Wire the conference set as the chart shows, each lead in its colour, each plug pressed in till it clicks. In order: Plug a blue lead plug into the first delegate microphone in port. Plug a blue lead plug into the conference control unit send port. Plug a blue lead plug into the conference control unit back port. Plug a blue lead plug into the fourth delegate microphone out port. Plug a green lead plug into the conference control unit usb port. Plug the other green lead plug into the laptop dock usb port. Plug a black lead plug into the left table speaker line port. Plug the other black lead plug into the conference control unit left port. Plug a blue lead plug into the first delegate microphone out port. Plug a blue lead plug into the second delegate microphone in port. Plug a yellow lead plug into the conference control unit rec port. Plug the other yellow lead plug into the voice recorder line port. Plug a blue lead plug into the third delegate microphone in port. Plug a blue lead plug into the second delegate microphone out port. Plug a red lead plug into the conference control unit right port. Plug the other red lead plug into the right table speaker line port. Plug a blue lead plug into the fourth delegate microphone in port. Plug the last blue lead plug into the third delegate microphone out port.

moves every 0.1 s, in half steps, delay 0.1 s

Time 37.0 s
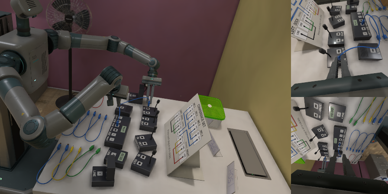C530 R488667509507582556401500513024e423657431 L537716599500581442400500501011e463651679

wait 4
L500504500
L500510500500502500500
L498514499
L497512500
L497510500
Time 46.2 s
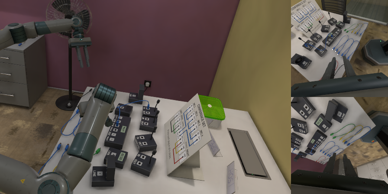C530 R462667470473582550412500453030e456656368 L431667600533581452418499443030e333628597

hold
hold
hold
R501492498 L495492503
R503482503 L491488505503500500500
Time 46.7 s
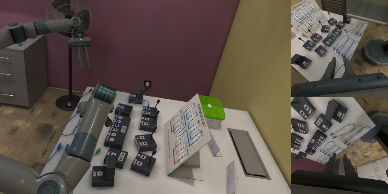C530 R462667470473582550412500453030e456656368 L431666600533581452418500443030e333628597

R506464531 L488490511514502499500
R508452569503496497500 L487502513528506497500
R511450610510486482500 L492520506542510496500
R514458635518472465500 L499538494554512497500
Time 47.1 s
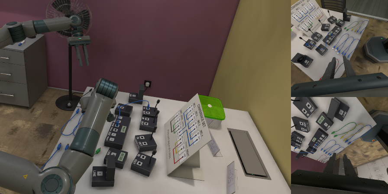C530 R464662475473582550412500452030e457653374 L430665602533584457417504444030e330626598

R513466642523458449500 L507550482558512498500
R514474638526448439500 L516550471558514501500e500484497
R514482625527444432500 L519550467556514504500e518484491
R515486615527444429500 L522550461553514507500e533484485
